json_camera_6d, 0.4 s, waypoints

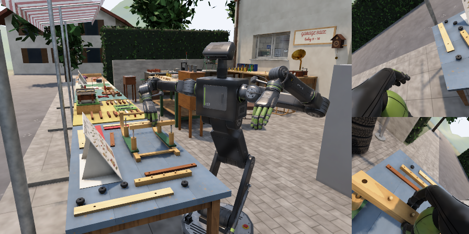R -140 41 1462, -1 97 23, 39 21 -90, 26, tips 15 26 124, 23 68 125, 6 67 126, -10 43 56, -22 42 51. L 353 26 1010, 0 97 26, 69 -19 70, 96, tips 15 12 123, 21 -106 124, 4 -106 125, -13 -107 122, -28 -104 102. Base. Camera 592, 0 -97 -25
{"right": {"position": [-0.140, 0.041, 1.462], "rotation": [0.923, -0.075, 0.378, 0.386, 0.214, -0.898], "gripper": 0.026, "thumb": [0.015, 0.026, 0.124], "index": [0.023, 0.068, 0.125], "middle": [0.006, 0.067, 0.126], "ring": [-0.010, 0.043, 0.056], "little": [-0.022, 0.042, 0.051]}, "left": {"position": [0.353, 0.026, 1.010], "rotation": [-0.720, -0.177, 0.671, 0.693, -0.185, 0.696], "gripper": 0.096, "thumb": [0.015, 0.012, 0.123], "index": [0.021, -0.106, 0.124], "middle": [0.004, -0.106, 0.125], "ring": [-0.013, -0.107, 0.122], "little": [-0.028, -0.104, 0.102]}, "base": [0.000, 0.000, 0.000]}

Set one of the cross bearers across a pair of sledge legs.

{"right": {"position": [-0.140, 0.078, 1.472], "rotation": [0.922, -0.075, 0.379, 0.386, 0.214, -0.897], "gripper": 0.011, "thumb": [0.016, 0.053, 0.114], "index": [0.022, 0.054, 0.121], "middle": [0.006, 0.053, 0.119], "ring": [-0.010, 0.042, 0.056], "little": [-0.022, 0.042, 0.051]}, "left": {"position": [0.353, 0.026, 1.010], "rotation": [-0.720, -0.177, 0.670, 0.694, -0.186, 0.696], "gripper": 0.096, "thumb": [0.015, 0.012, 0.123], "index": [0.021, -0.106, 0.124], "middle": [0.004, -0.106, 0.125], "ring": [-0.013, -0.107, 0.122], "little": [-0.028, -0.104, 0.102]}, "base": [0.000, 0.000, 0.000]}
